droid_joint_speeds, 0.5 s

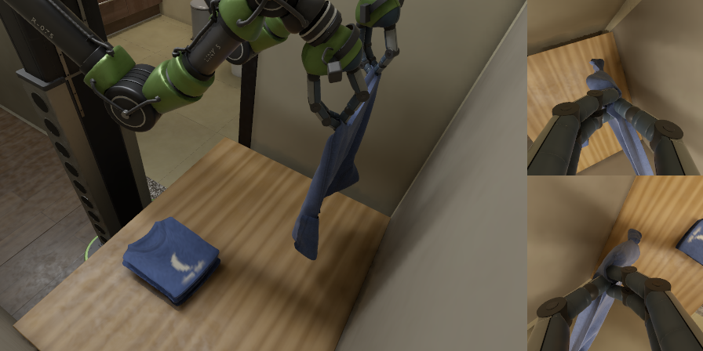R joints -18 39 103 5 -87 165, 691 -32 558, 29 0 -96, -82 -51 -25, 0, tips 0 -13 143, 12 -2 145, -12 -4 143. L joints 0 36 110 14 -90 163, 691 194 558, 30 0 -96, 88 -38 27, 0, tips 0 7 145, 12 -5 147, -12 -4 146. Torso joints 832. Base. Camera 800 -507 903, -30 61 -73, 85 52 9

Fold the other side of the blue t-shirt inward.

[-0.02, -0.31, 0.09, -0.02, 0.22, 0.00, 1.00, 0.000, 0.000, 0.000, 0.000, 0.000, 0.000, 0.000, 0.000, 0.000, 0.00, -0.32, 0.07, 0.01, 0.23, -0.06, 1.00, 0.000, 0.000, 0.000, 0.000, 0.000, 0.000, 0.000, 0.000, 0.000, 0.002, 0.000, 0.000, 0.000]
